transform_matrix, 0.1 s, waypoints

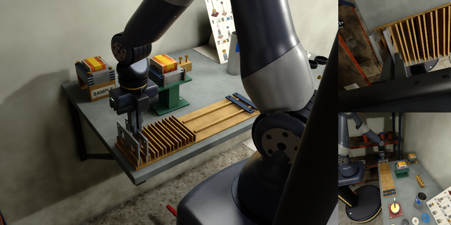R 408 119 77, 0 1 -100, 0 -100 -1, 5. Base. Camera -153 405 566, 67 -47 -58, -56 -83 1
matrix: 1.000 -0.004 -0.005 0.408 -0.004 -1.000 0.007 0.119 -0.005 -0.007 -1.000 0.077; gripper: 0.005
base: 0.000 0.000 0.000

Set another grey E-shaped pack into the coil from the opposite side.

matrix: 1.000 -0.004 0.007 0.408 -0.004 -1.000 0.002 0.119 0.007 -0.002 -1.000 0.127; gripper: 0.000
